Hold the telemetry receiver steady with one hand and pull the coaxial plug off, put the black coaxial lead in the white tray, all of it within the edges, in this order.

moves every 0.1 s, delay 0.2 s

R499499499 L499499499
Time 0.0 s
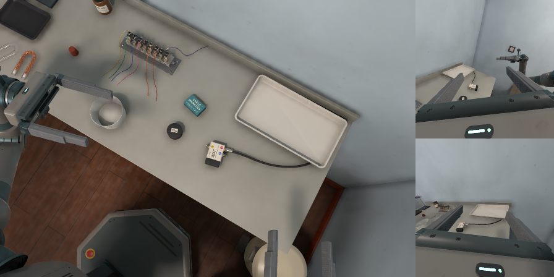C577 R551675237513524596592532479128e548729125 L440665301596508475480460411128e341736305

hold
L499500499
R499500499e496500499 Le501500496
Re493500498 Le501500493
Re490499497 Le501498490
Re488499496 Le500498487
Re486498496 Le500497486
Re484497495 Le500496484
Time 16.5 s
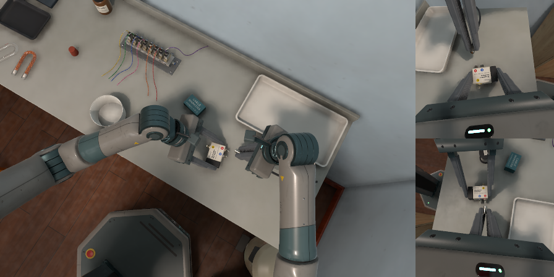C577 R524719290467593516552504585011e543677196 L508733290559579482471500404070e393712280

hold
R499496499501501500500
R499498499
hold
hold
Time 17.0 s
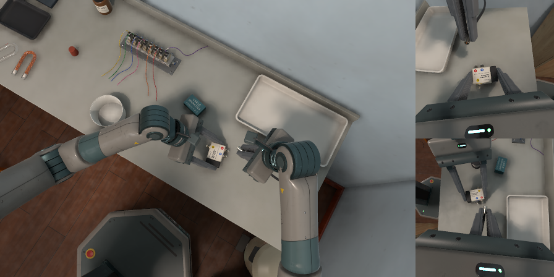C577 R525714291470593522560500580011e544677194 L508733290559579482471500404070e393712280

hold
R503499505500499500500 L499499499500500500522
R507500511501498499500
R515500525502496498500
R521500537504494497500 L499498500
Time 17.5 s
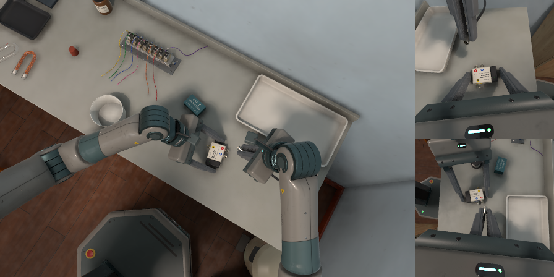C577 R526714292470593523560500580011e544676195 L508733290559579482471500404092e393712280

R524500549505492497500 L497495501
R522501556506491496500 L493490502
R517502559506491496500 L483481504
R511505557506492495500 L473473507
R505512546505494496500 L461468511e476496514
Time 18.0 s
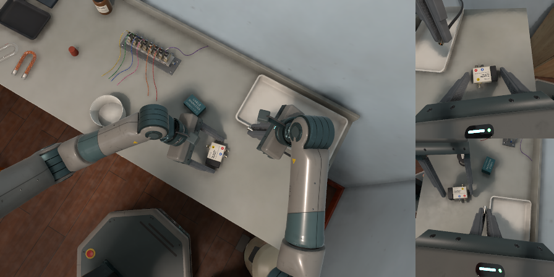C577 R534715310470592524550494586011e540666211 L506730291559579482471500404092e392711282

R501521533504496496500 L451468514e468495515
R500529518 L444470516500500500500e461494515
R500534508 L440471516e456492517
R500533502 L441472516e455490516
R500529499 L444474515e457489515
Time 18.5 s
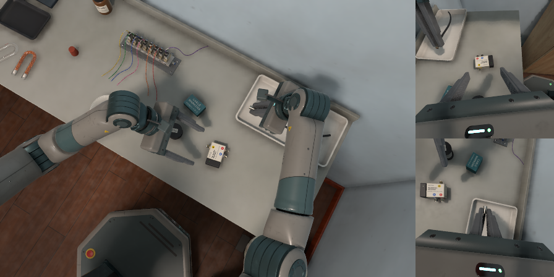C577 R536723324471592527545488589011e532661224 L487718297559579483471501404092e378709287

R500520498500500500500 L455479512
R499513498 L467485509
L482492504
L492496502
hold
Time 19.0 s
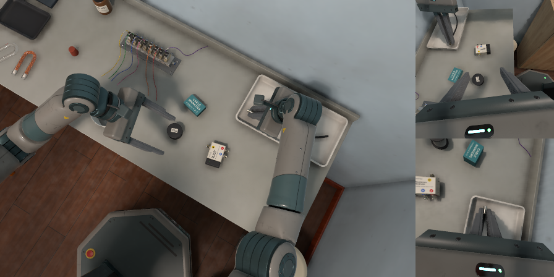C577 R536732324472592527545488589011e529663225 L470710302559579482471500404092e364706292

hold
hold
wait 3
R500498497
hold
hold
